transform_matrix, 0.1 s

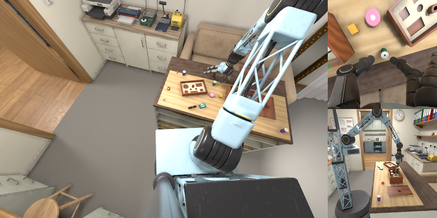R 666 -299 106, 4 5 -100, 64 76 6, 41, tips 0 -33 176, 30 124 157, 0 31 179, -30 124 157. Camera 2 200 951, 43 -2 -90, -5 -100 0
matrix: -0.767 0.641 0.036 0.666 0.642 0.765 0.051 -0.299 0.005 0.062 -0.998 0.106; gripper: 0.041; thumb: 0.000 -0.033 0.176; index: 0.030 0.124 0.157; middle: 0.000 0.031 0.179; ring: -0.030 0.124 0.157

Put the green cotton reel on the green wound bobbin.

matrix: -0.770 0.636 0.045 0.677 0.638 0.769 0.050 -0.289 -0.002 0.067 -0.998 0.093; index: 0.030 0.124 0.158; middle: 0.000 0.031 0.178
